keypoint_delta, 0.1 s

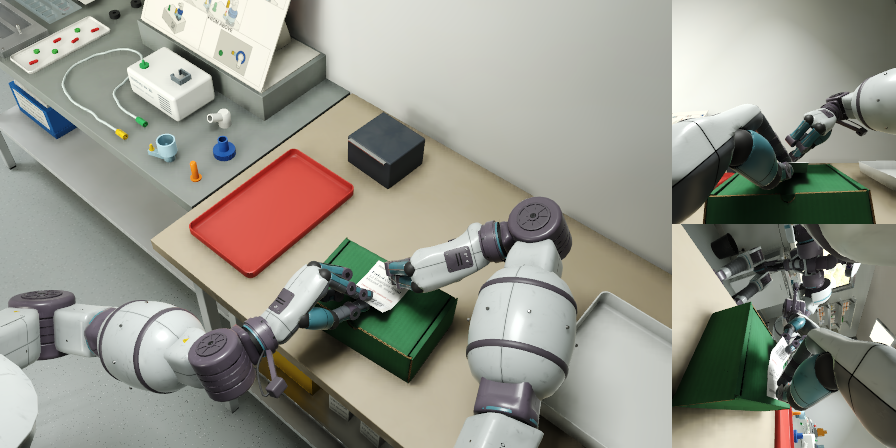R 108 977 726, -50 72 49, -83 -22 -52, 0, tips 21 49 153, 26 65 155, 9 54 86. L 41 968 670, 81 50 32, -18 72 -67, 0, tips 22 -45 153, 26 -61 154, 9 -55 83. Base. Camera 1083, 0 76 65, 100 0 0

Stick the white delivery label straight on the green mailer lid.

R499509500500500500500500500t500503500i500498499m500500500 L500500500t501496499i500499500m500500500 B500500500
